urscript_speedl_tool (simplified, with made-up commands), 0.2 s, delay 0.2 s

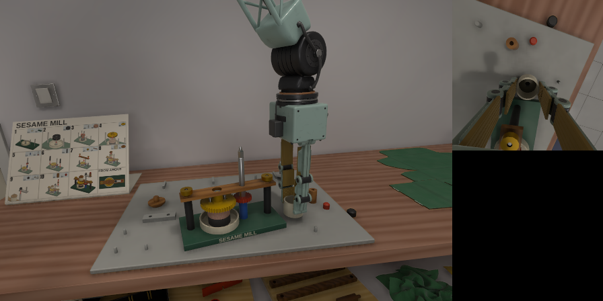R 153 310 554, 0 100 0, 27 0 -96, 48. Base. Camera 372, -2 30 95, 100 6 0

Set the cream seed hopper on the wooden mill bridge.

speedl(in_tool([-0.013, -0.003, -0.201, 0.00, 0.00, 0.00]), a=5)
rq_move(189)
set_base([0.000, 0.000, 0.00])
